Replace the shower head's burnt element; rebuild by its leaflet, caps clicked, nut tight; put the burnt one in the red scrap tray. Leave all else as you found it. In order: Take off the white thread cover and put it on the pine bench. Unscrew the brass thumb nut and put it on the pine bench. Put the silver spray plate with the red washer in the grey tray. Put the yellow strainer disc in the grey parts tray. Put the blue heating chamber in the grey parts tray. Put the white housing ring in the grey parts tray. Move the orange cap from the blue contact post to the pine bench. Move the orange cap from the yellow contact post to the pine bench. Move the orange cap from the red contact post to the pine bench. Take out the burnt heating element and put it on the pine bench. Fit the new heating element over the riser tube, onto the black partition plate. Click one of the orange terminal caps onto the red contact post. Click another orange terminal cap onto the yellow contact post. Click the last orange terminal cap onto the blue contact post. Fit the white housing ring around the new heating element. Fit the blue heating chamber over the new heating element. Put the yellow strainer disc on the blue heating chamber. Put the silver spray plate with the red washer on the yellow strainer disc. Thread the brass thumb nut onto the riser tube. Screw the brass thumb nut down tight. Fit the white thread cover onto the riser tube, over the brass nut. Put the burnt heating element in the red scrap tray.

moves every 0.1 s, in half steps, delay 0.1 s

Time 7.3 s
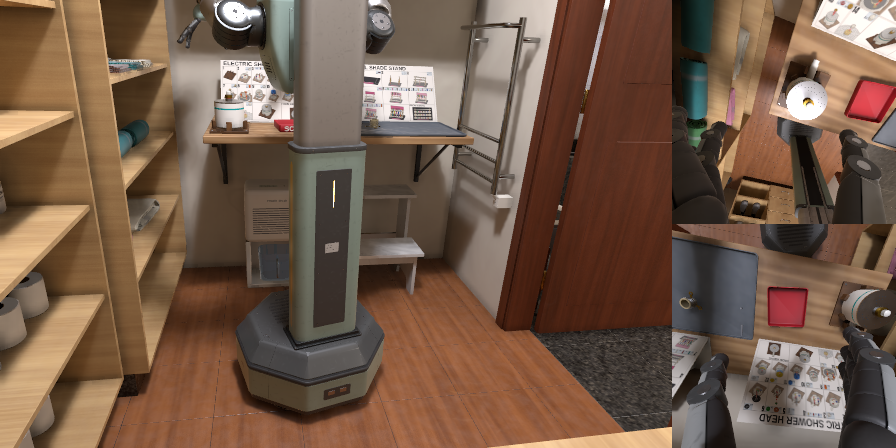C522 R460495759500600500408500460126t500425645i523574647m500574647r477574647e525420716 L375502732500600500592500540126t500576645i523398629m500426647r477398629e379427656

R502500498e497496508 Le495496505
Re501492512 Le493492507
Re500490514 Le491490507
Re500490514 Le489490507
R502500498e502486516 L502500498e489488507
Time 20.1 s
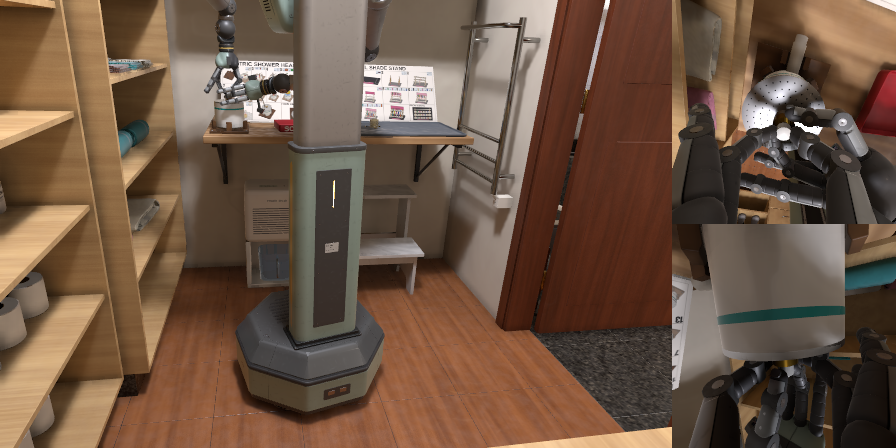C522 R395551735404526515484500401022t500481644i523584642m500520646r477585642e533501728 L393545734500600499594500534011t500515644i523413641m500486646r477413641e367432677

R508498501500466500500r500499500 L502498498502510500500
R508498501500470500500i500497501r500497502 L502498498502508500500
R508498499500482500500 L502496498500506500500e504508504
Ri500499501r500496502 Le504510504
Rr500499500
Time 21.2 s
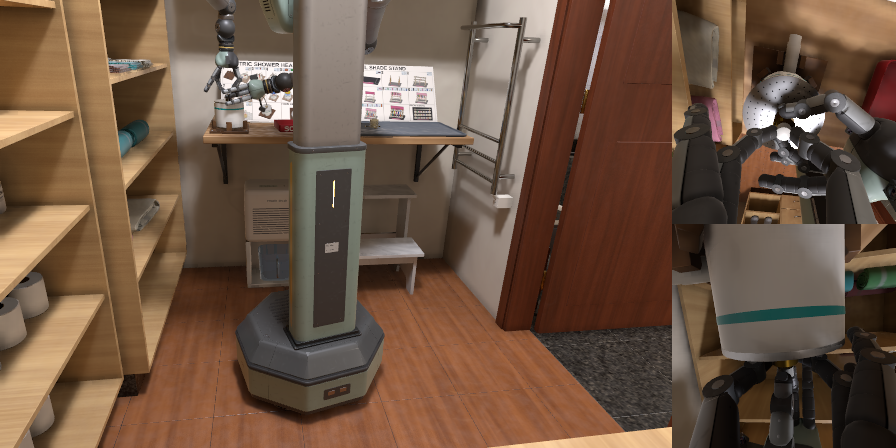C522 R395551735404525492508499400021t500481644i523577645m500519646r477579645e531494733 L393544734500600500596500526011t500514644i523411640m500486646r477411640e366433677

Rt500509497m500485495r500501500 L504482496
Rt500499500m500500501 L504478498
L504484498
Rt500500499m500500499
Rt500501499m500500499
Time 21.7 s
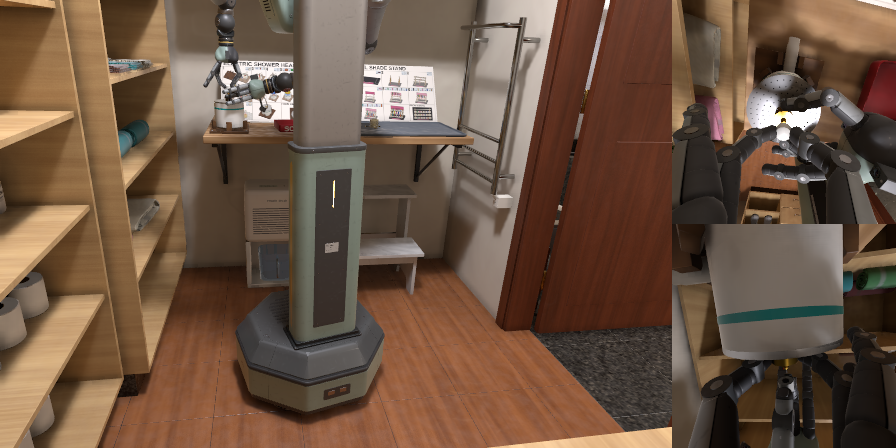C522 R395551735404525492509499400026t500478645i523577645m500522647r477579645e531494733 L393540734500600500596500527010t500514643i523411640m500486646r477411640e366430676

R508498499t500499499m500502498
R522494501t500494500i500508496m500506499r500508496
R542488503t500490500i500514492m500508500r500513492
R562480505t500492501i500519488m500506501r500517489
R576474505i500515490r500515489 L506496497500498500500
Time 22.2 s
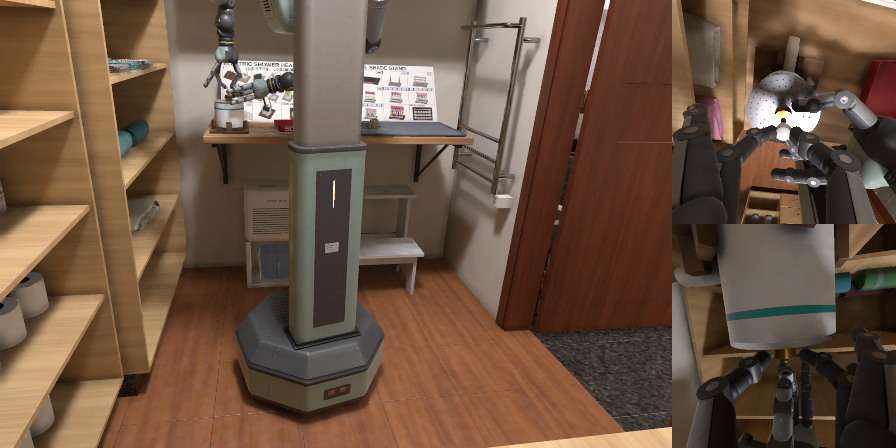C522 R400550735404526492508499400036t500473644i523583643m500527646r477585642e536493734 L393540734500600500596500526010t500514643i523411640m500486646r477411640e366431676

R591474499i500511492r500511492e582468508 L529490493500494500500
R604476488500500498500i500508494r500507494e590464503 L556488490500492500500
R613482467501498494500r500504497e597462495 L586500486500488500500
R615492445501496488500r500502498e596462487 L607516480500484502500
R615500429502496486500e591464479 L615528479500482502500
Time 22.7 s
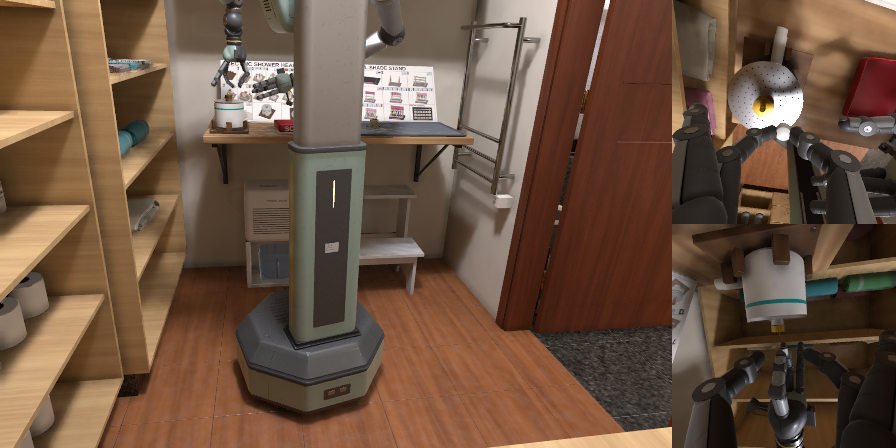C522 R426544733404528492508500400043t500469645i523602630m500530647r477601630e560484734 L404539733500600500595500533010t500514643i523411640m500486646r477411640e369431678

R610506422502496486500e586466472 L613538479500482500500
R608510418502496484500r500501499e580468467 L609548481500482498500
R609510416502496484500e581466461 L603558480500480498500
R607510416502496486500e580466455 L595566481500482500500
R606514418502496486500e574466450 L587576482500482500500
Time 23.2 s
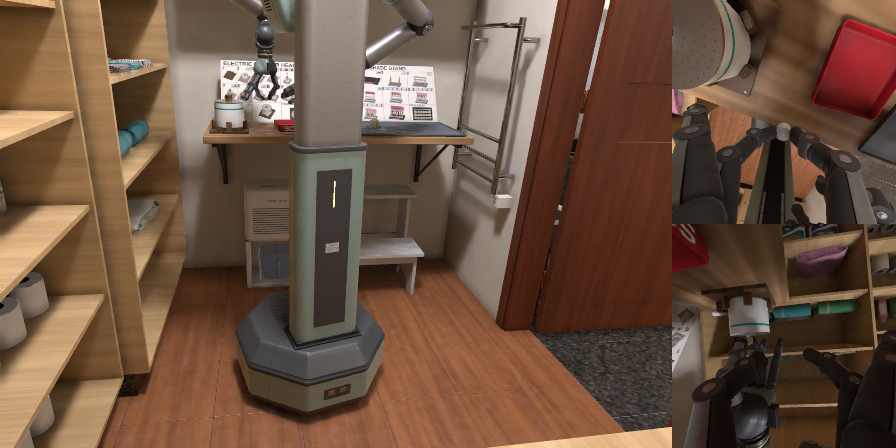C522 R457546712410542490511500401043t500469645i523602629m500530647r477602629e585474725 L435551728500600499587500549010t500514643i523411640m500486646r477411640e384442690

R606524422502496484500e564466451 L570588486502482500500
R605538426502496482500 L552592490502484500500
R598556437504494480500 L527576493502488498500
R593572447505494476500 L509558495502492498500t500476487m500539476
R586592458505492472500 L498544496t500491496m500515494
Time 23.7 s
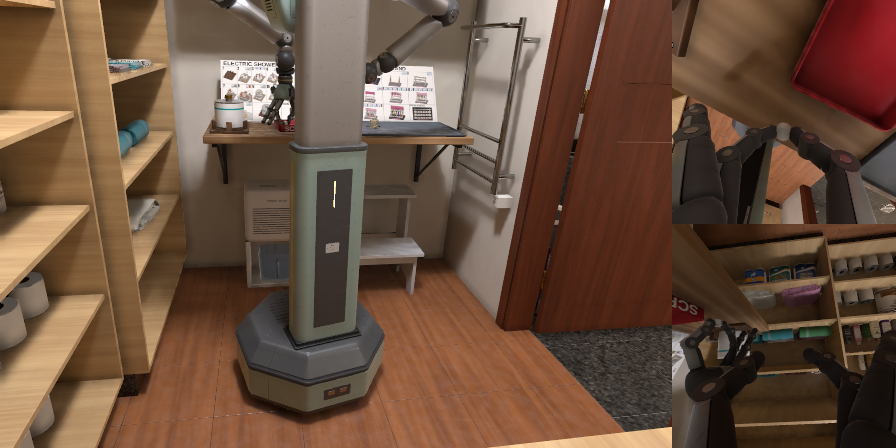C522 R487556691418556488515500401043t500469645i523602629m500530647r477602629e602466711 L452574725500600499579501562010t500514643i523411640m500486646r477411640e399461695

R574604469508490471500 L498532498t500501500m500500501
R563614481509492471500 L498516498500500500500m500500499
R553620492509492471500 Lt500501500m500500499
R549624496508492471500
R547622497507494473500 Lt500503500m500499500
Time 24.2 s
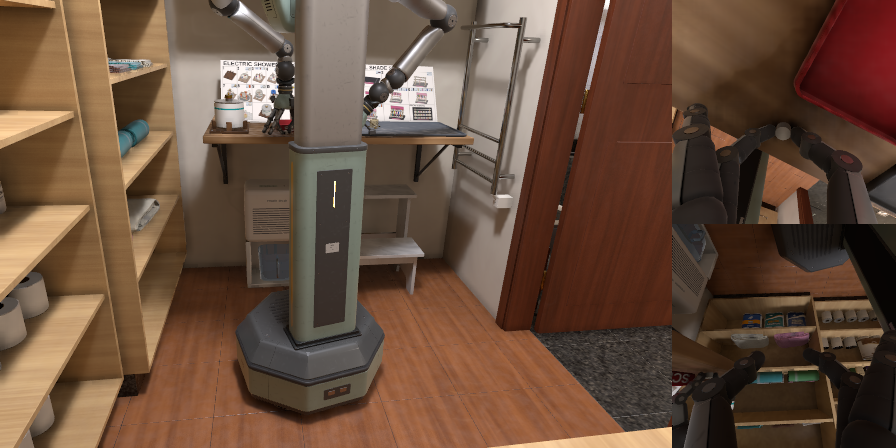C522 R507586684437576487523502403043t500469645i523602629m500530647r477602629e599474711 L452582725500600499578500563015t500516644i523411640m500483647r477411640e401466695

R547624497509492473500 Lt500507500i500496497m500494500r500496497
R547626497509492471500 Lt500510501i500493495m500492500r500493495
R547624497509492471500 Lt500507501i500490492m500494500r500490492
R549624498509492471500 Lt500503501m500498500
R546624499509494473500e433574486
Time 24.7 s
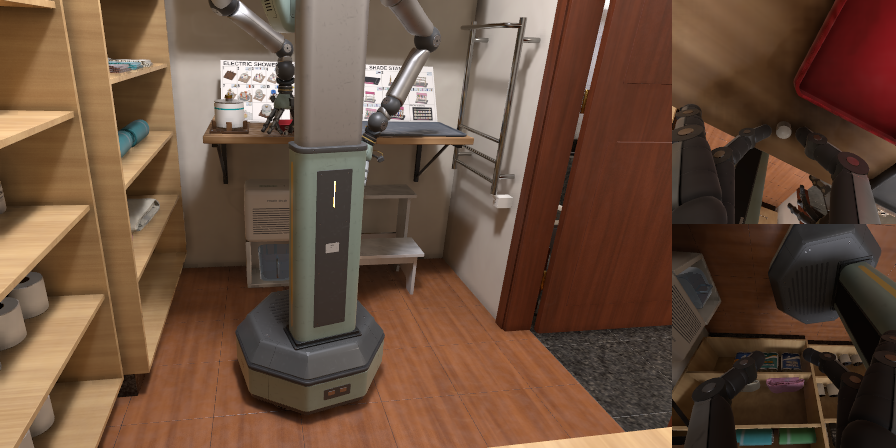C522 R521621684459591489530502405043t500469645i523602629m500530647r477602629e586492712 L452582725500600500578500563029t500524644i523405636m500477647r477405636e401466695

R544624499509494473500 Li500496496r500496496
R546626499509492471500
R546620499507492473500
R540608499507494475500
R532586500509496479500
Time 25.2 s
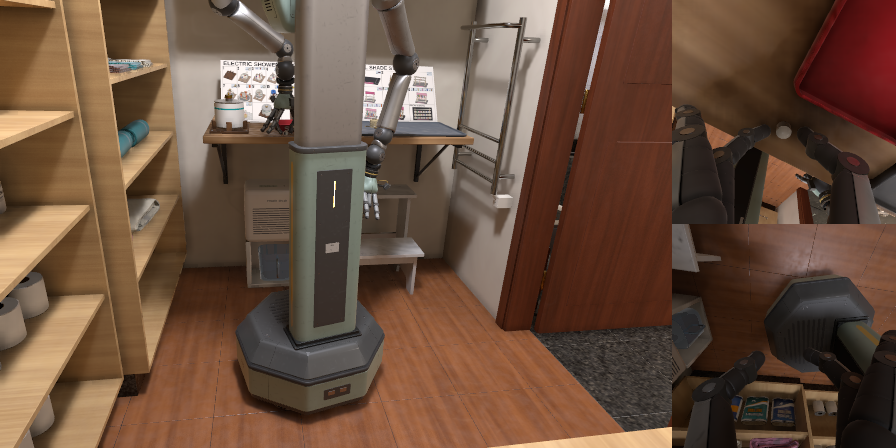C522 R534657684484598494537500407043t500469645i523602629m500530647r477602629e566514703 L452582725500600500578500563030t500524645i523404635m500477647r477404635e401466695

R518550500506496487500
hold
hold
hold
L500500498
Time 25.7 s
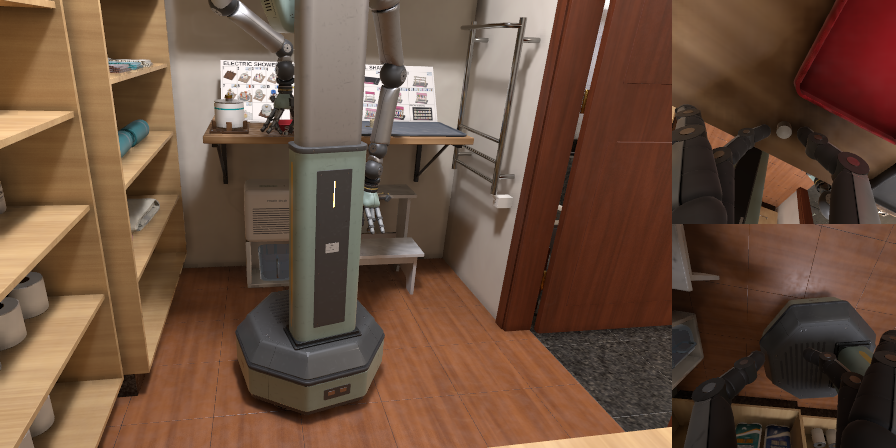C522 R539669684493600497540499408043t500469645i523602629m500530647r477602629e556522694 L452582724500600500578500563030t500524645i523404635m500477647r477404635e401466695

hold
hold
R498498500
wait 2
R498498498
hold
L498486498t500504500m500497500
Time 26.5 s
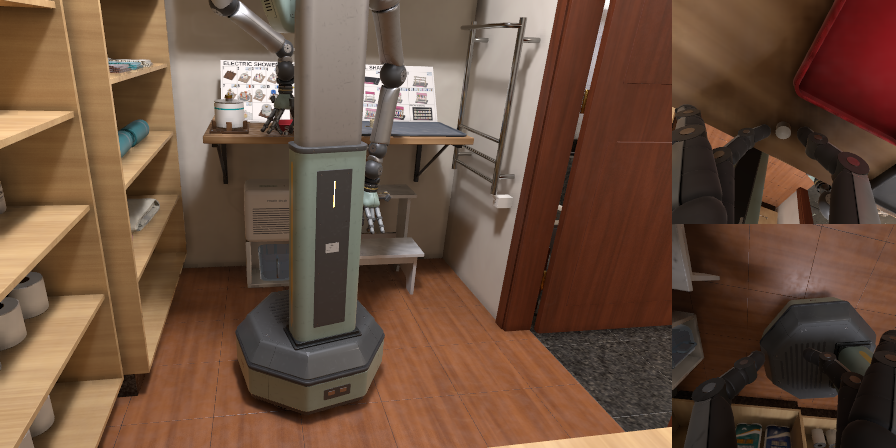C522 R539668684494600497540499408043t500469645i523602629m500530647r477602629e556522694 L452582725500600500578500563030t500524645i523404635m500477647r477404635e401466695

L498464498m500496500
L492440499500510500500
L480420500500522500500
L461408503500530500500
L441408505500536500500
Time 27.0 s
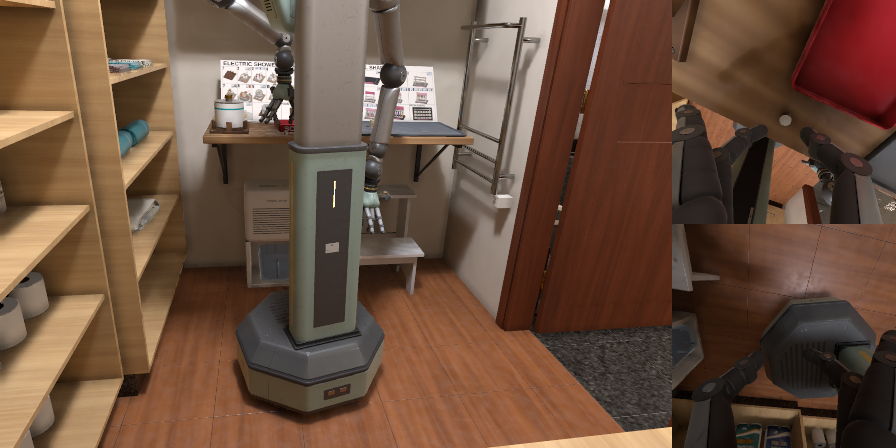C522 R539668684494600497540500408043t500469645i523602629m500530647r477602629e556522694 L451570725500600500582500557037t500528645i523404635m500473647r477404635e397457695

L422416509500538500500
L410428511500538500500
L402436514500538500500
L398448514498538500500
L391456515498538500500
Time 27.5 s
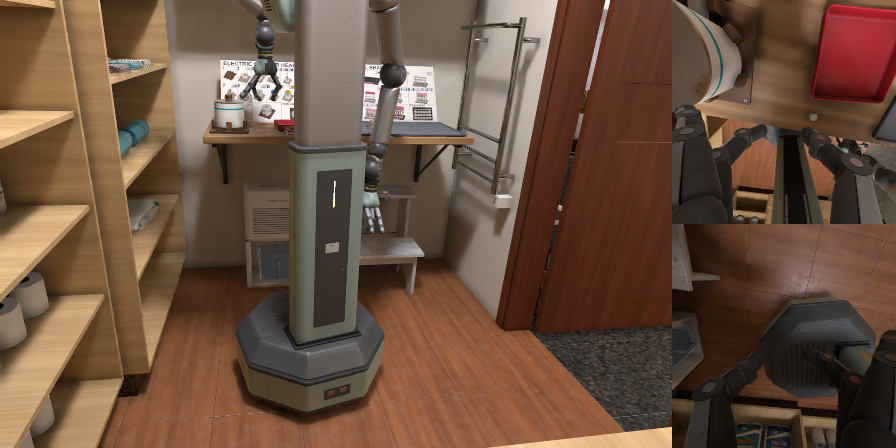C522 R539668684494600497540500408043t500469645i523602629m500530647r477602629e556522694 L429548728500600500597500525038t500528645i523404635m500473647r477404635e381438688

L391464515500536500500e460458463
L391472515500536500500
L396484514500536500500
L418502508500528500500
L453522505500516500500
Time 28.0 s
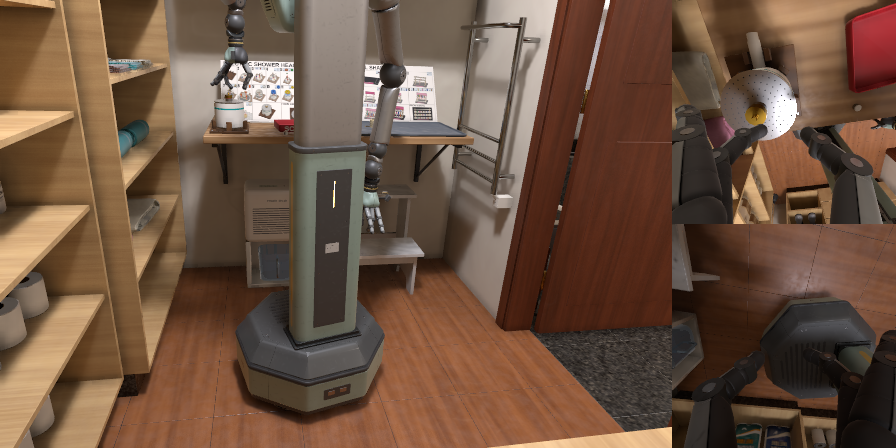C522 R539668684494600497540500408043t500469645i523602629m500530647r477602629e556522694 L400540733500600500599500489038t500528645i523404635m500473647r477404635e370428678

L480536502502508500500t500496500i500493494m500504500r500493494
L496538500t500495500m500505500
L500528496t500495500m500505500
Lt500495500m500505500
L500500498t500495500m500505500
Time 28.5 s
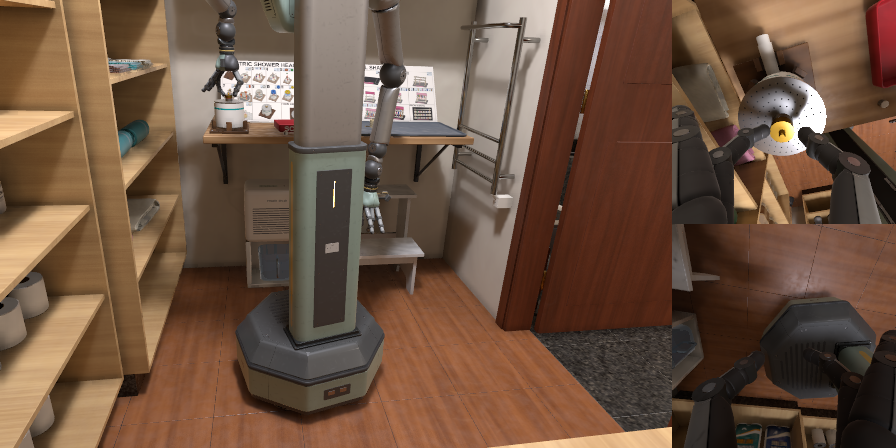C522 R539668684494600497540499408043t500469645i523602629m500530647r477602629e556522694 L393548734500600500598500481030t500525645i523400632m500477647r477400632e368432678

L502498498500500500500t500495500m500500499
Lt500498500m500499500
Lt500497499i500499499m500508498r500499499
Lt500494497i500502501m500516495r500501501
Lt500490496i500505504m500520493r500505504
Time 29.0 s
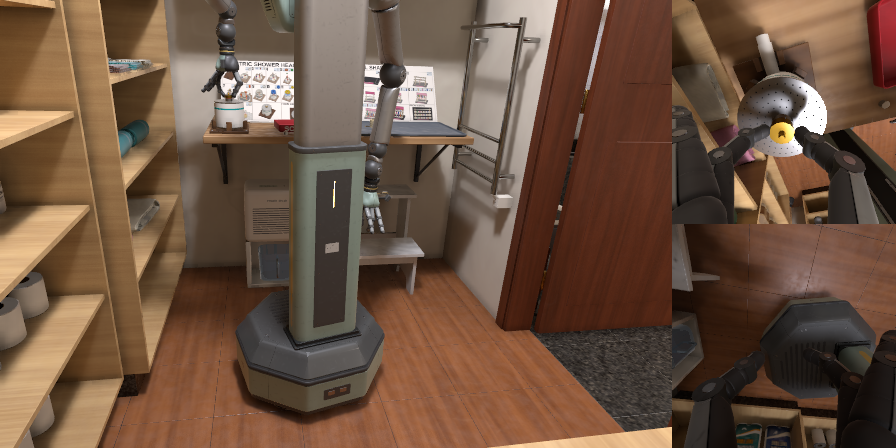C522 R539668684494600497540500408043t500469645i523602629m500530647r477602629e556522694 L393548734500600500598500481026t500521645i523399631m500477647r477400631e369432679

Li500507505r500507506
Li500505504r500508506
Li500503502m500517494r500506505
L500498498500476500500i500501501r500506504
L500498498500434500500
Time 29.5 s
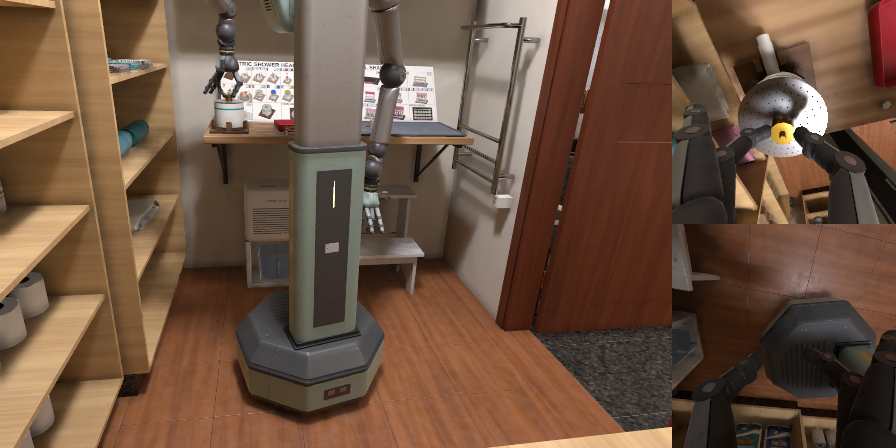C522 R539668684494600497540499408043t500469645i523602629m500530647r477602629e556522694 L393548734500600500598500481023t500520644i523410639m500479646r477408638e369432679

L500498496500406500500i500502501r500502501
L500498496498396502500
L502498498498394502500
L502498498500394500500i500503502e495524495
L502498496500396500500
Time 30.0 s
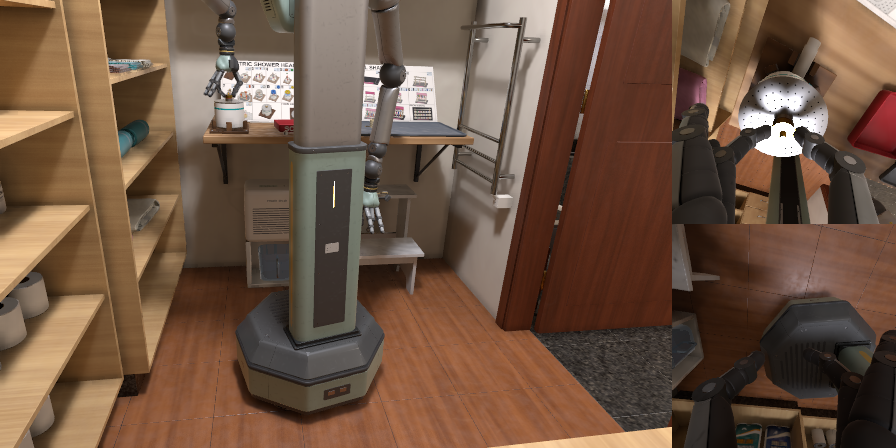C522 R539668684494600497540499408043t500469645i523602629m500530647r477602629e556522694 L393548735500600499580501560023t500520644i523412641m500479646r477416643e366439677

L502498496500396500500
L502498496500398500500
L504498496498396500500i500499499
L504498498498394500500
L504498498500394502500e500518498
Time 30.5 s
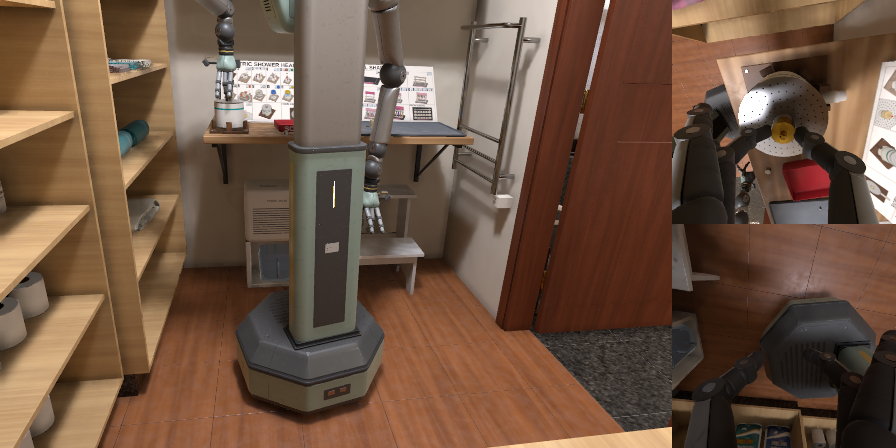C522 R539668684494600497540499408043t500469645i523602629m500530647r477602629e556522695 L393548734500600500494500600023t500520644i523415642m500480646r477416643e363446674

L504498498500396502500i500502501e504504504
L504498498500398500500e502504502
L504498498500396500500e502502502
L504498498498396500500i500503501e505498507
L504498498498394500500
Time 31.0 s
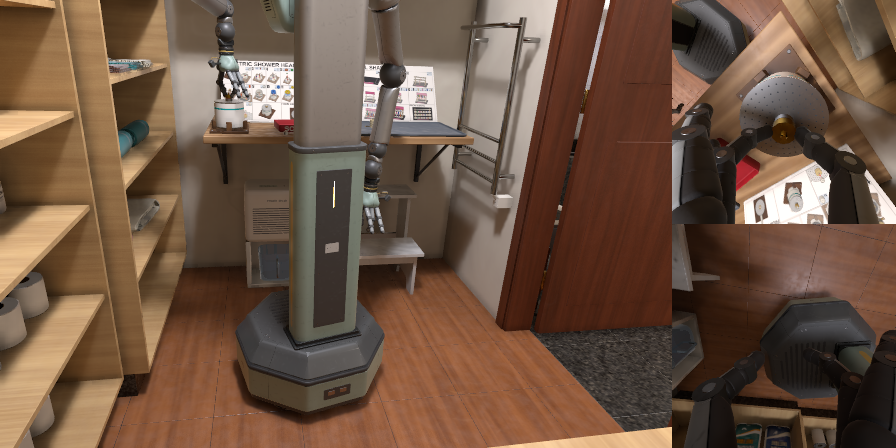C522 R539668684494600497540500408043t500469645i523602629m500530647r477602629e556522694 L393548734500600500408500539023t500521645i523416643m500480646r477416643e363448674

L504498500500396500500e502498500
L504498500500398500500i500504502m500515495
L504498498500398500500e503498506
L502498500500396500500
L502498500500396500500e503498506
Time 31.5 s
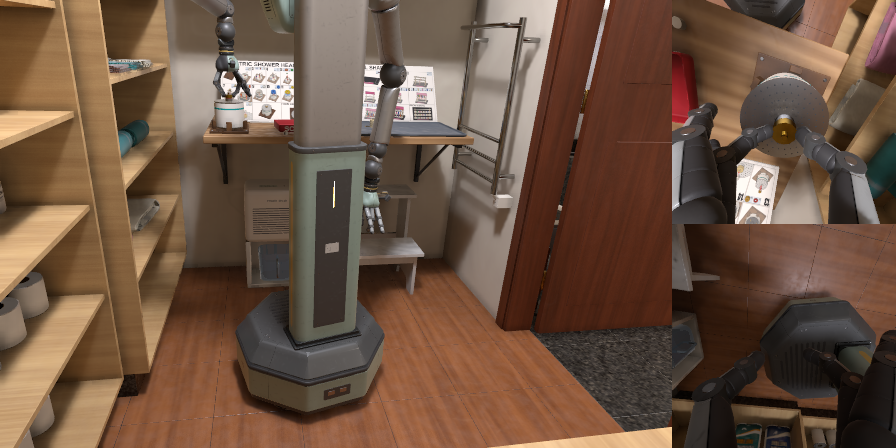C522 R539668684494600497540500408043t500469645i523602629m500530647r477602629e556522695 L393548734500600500412500453023t500522645i523420645m500481646r477416643e363448674

L502498498500396500500e503494506
L502498498500394500500e502502504
L502498498500394500500e502504504
L502498498500396500500
L502498498500418500500t500494499m500508498r500498499
